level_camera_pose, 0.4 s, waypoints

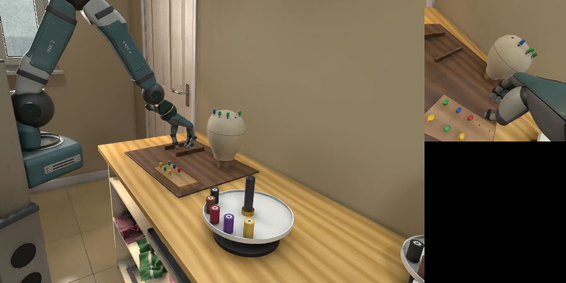R -103 362 1026, 0 100 0, 87 0 49, 24, tips 15 27 124, 24 66 125, 6 66 126. Camera 1308, 1 32 95, 100 -3 0
R474591507500600500587500549024t500500500i500500500m500500500

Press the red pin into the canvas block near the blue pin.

R469607504500600500587500550024
